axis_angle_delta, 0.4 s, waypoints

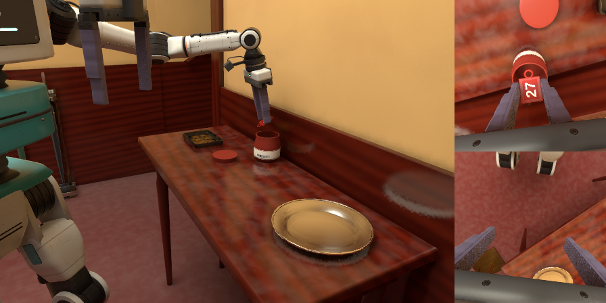R 367 64 332, 0 0 -100, 0 100 0, 128. L 506 617 151, 17 12 -98, -59 81 0, 39. Camera 751 -464 448, -31 88 -36, 94 33 0

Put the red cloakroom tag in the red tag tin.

right position: 0.0 0.0 0.0
left position: 0.7 0.4 -3.3; gripper: 0.0
